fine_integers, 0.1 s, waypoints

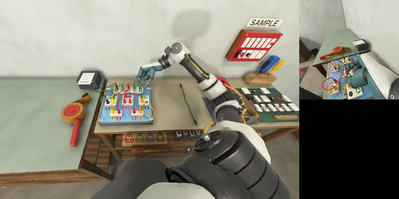R 448 -307 177, -31 64 -71, 90 43 0, 6, tips 15 32 124, 16 62 125, 6 44 74, -10 40 66, -21 39 59. Base. Head -38 46. Camera 95 -54 578, 48 -42 -77, -61 -79 5
44829,-30652,17723,-12890,-20527,-5355,593,1457,3198,12407,1553,6227,12522,626,4357,7394,-979,4042,6560,-2123,3916,5943,0,0,0,-6623,8060

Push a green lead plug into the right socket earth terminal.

44826,-30653,17783,-12858,-20511,-5405,607,1475,3150,12429,1551,6159,12512,613,4433,7313,-967,4134,6485,-2071,3932,5871,11,-2,6,-6587,8063
